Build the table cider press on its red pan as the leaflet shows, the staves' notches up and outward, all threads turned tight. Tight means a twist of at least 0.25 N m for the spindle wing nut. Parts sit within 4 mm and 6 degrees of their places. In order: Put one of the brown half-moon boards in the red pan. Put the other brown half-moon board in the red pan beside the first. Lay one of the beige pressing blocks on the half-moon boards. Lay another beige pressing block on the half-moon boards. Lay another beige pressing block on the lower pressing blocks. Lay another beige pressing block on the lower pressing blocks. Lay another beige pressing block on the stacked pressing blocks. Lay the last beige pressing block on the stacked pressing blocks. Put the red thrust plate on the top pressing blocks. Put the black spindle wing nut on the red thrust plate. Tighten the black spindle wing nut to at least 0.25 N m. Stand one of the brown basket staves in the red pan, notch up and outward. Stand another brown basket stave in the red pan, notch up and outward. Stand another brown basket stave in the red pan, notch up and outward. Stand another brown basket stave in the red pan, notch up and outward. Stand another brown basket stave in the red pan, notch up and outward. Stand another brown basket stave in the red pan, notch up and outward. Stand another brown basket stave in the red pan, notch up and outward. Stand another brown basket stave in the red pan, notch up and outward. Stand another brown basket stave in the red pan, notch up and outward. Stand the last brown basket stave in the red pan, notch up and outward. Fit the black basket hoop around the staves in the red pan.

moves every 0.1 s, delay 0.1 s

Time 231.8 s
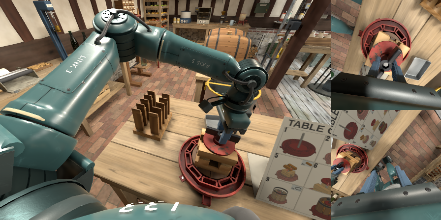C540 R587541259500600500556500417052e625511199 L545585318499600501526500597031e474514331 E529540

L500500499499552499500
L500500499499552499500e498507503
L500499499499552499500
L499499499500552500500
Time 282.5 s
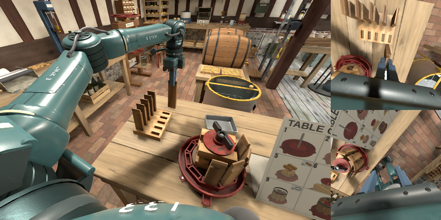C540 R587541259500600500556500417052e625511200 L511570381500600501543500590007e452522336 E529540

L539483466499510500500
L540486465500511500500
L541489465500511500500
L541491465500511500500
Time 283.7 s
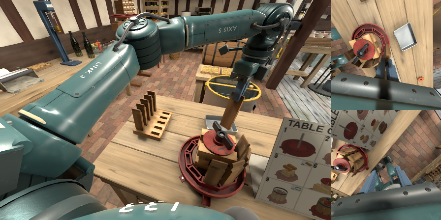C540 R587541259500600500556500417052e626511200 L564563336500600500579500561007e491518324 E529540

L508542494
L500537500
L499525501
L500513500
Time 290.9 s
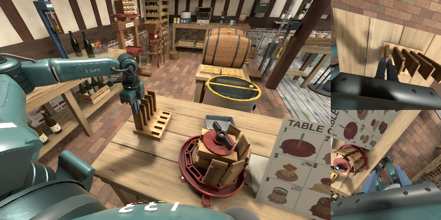C540 R587541259500600500556500417052e626511199 L467593360499600500532501595007e403533320 E529540

L502472498500493500500
L504470495500486500500
L511471489500477500500
L518474482499469500500
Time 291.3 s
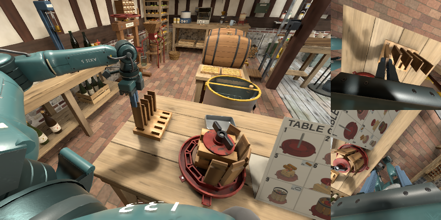C540 R587541259500600500556500417052e626511199 L469581358499600500512500599007e404530321 E529540

L524479477499466500500
L527483473500465500500e513487507
L530487470500465500500
L532489468500465500500
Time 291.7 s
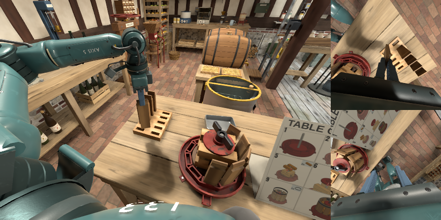C540 R587541259500600500556500417052e626511200 L480573347499600500462500593007e409525324 E529540

L533491467499465500500
L534493466499465499500
L535496466500465499500
L535498466500465500500e532483510
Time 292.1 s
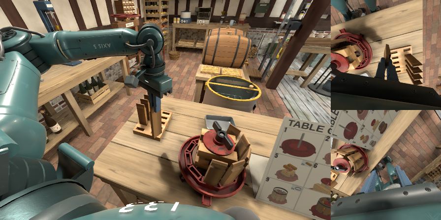C540 R587541259500600500556500417052e626511199 L495570332500600500422500562007e420520329 E529540

L535499466499465500500e534481508
L534501466499465500500
L533504467500465500500
L532506468500465500500
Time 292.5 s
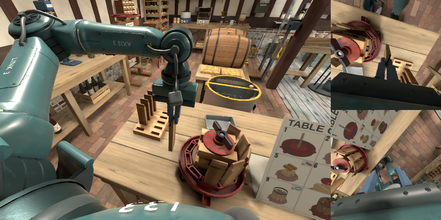C540 R587541259500600500556500417052e626511200 L510571318500600500401500516007e436513332 E529540

L530508470500465500500
L527510473499465500500
L523514477499466500500
L518516482500468500500
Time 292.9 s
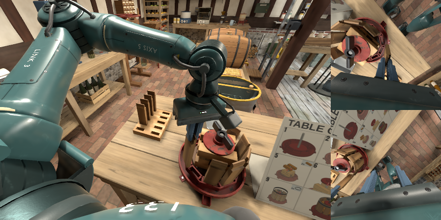C540 R587541259500600500556500417052e625511200 L521575306500600500406500466007e452509332 E529540

L511515489500475500500e518495498
L505512495500483500500
L502506499500491500500
L500502500
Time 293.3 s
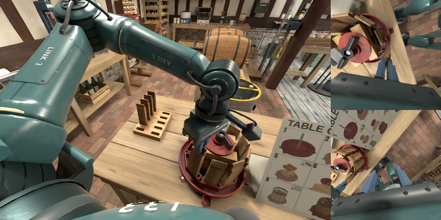C540 R587541259500600500556500417052e626511199 L525581303500600500419500442007e457508332 E529540

L500500500
hold
hold
L506503503
L511507506
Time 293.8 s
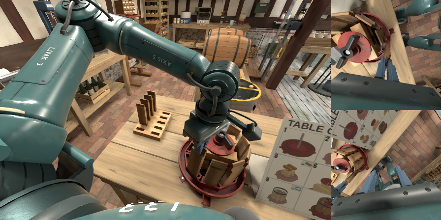C540 R587541259500600500556500417052e626511199 L526581304500600500419500441007e458508332 E529540

L509509504
L504510502
L501509500
L500508500
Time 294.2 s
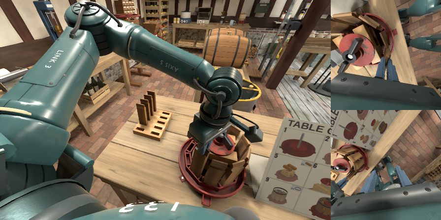C540 R587541259500600500556500417052e626511199 L528585305500600500419500441007e461511332 E529540

hold
hold
hold
L500506500
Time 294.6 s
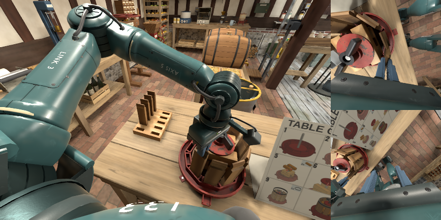C540 R587541259500600500556500417052e626511199 L528587305500600500419500441007e461511333 E529540

L500512500
L501514500
L501510500500499500511
L500505500
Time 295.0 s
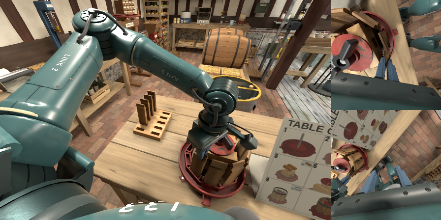C540 R587541259500600500556500417052e626511199 L528592305500600500419500441013e463514333 E529540

hold
hold
L500500500
hold
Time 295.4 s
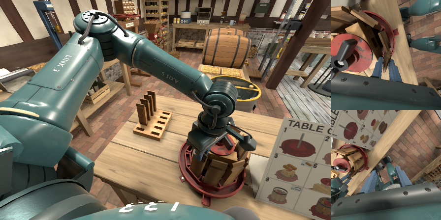C540 R587541259500600500556500417052e626511199 L528592305500600500419500441018e462514333 E529540

hold
L500488500
L499475502
L492465510500496500500
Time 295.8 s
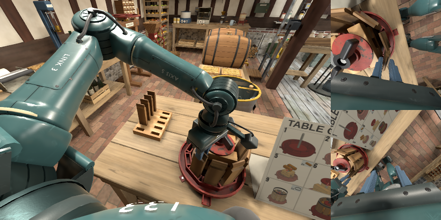C540 R587541259500600500556500417052e626511199 L528587305500600500419500441018e461512333 E529540

L483464519500492500508
L474470529500490500500
L468480535500490500500
L465487539500490500500
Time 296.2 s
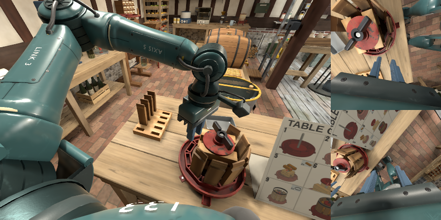C540 R587541259500600500556500417052e626511199 L518574316500600500428500431026e445508332 E529540

L464491540500490500500e457505494
L464495541500491501500e460506493
L464497541500492501500
L464499541501491500500
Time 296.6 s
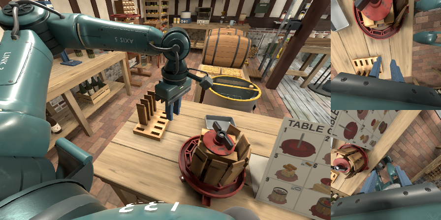C540 R587541259500600500556500417052e626511199 L502571334500600499438500421026e427512329 E529540

L464501540501491500500
L464503541500491500500
L464505541500491501500
L464509541500491501500
